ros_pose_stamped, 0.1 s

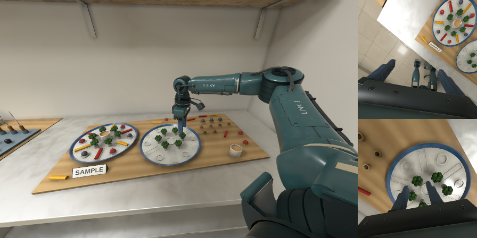R 502 -316 98, -1 0 -100, -64 77 0, 44. L 506 223 369, 0 0 -100, 0 -100 0, 110. Base. Head -32 31. Camera 106 -48 428, 73 -46 -51, -53 -85 0
right_pose: {position: {x: 0.5017, y: -0.3162, z: 0.0981}, orientation: {x: 0.338, y: -0.941, z: 0.001, w: 0.005}}
right_gripper: {position: 0.0438}
left_pose: {position: {x: 0.5065, y: 0.2231, z: 0.3686}, orientation: {x: 1.000, y: 0.000, z: 0.000, w: 0.000}}
left_gripper: {position: 0.1100}
base: {forward: 0.0000, left: 0.0000, turn_left: 0.000}
head: {pan: -0.561, tilt: 0.533}

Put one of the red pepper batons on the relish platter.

right_pose: {position: {x: 0.5017, y: -0.3161, z: 0.0978}, orientation: {x: 0.338, y: -0.941, z: 0.001, w: 0.005}}
base: {forward: -0.0005, left: -0.0005, turn_left: 0.004}
